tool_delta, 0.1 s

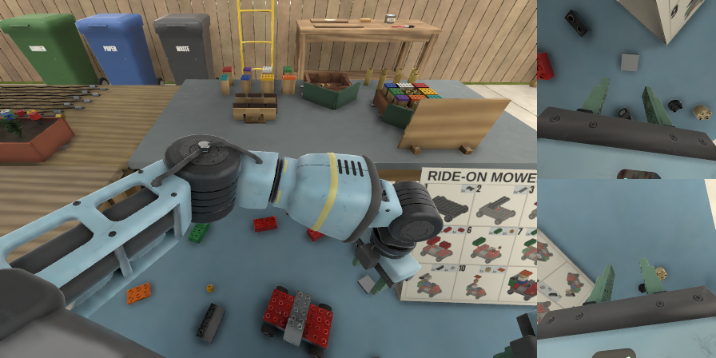R 345 436 46, 1 100 0, -37 0 -93, 41. L 209 486 225, -2 100 -1, 34 0 -94, 54. Base. Head 20 43. Camera 1298, 0 68 73, 100 0 0

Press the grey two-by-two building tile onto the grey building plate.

R500500500 L513497519500503483500 B500500500
